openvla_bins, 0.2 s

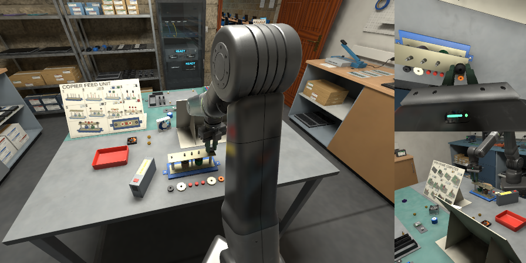R 62 76 755, 0 80 60, 87 -30 40, 25. Base. Camera 625, 0 -80 -61

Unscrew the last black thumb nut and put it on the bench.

128 128 128 128 100 107 0 128 128 128
